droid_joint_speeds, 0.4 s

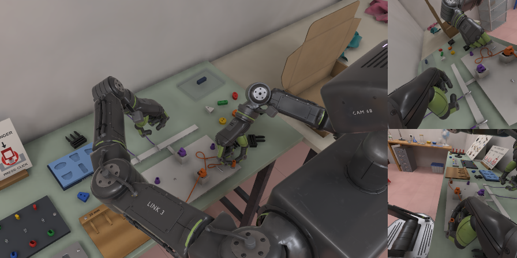R joints 29 37 -37 101 90 -83 -24, 352 -104 18, -47 17 -87, 30 95 2, 2, tips 18 33 106, 19 57 108, 7 44 66, -10 41 59, -22 41 54. L joints 71 13 -68 46 102 -77 -63, 565 31 56, -12 -3 -99, 1 100 -3, 6, tips 17 -32 107, 18 -63 108, 6 -43 74, -10 -40 66, -21 -39 59. Torso joints 393. Base. Camera -49 461 901, 48 -47 -74, -63 -77 8

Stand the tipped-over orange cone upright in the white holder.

[-0.01, 0.01, -0.01, 0.02, -0.02, 0.01, 0.00, 1.00, 0.000, 0.000, 0.000, 0.000, 0.000, 0.000, 0.000, 0.000, 0.000, 0.000, 0.000, 0.000, 0.000, 0.000, 0.000, 0.00, 0.00, 0.00, 0.00, 0.00, 0.00, 0.00, 0.93, 0.000, 0.000, 0.000, 0.000, 0.000, 0.000, 0.000, 0.000, 0.000, 0.000, 0.000, 0.000, 0.000, 0.000, 0.000, 0.000, 0.000, 0.000, 0.000]
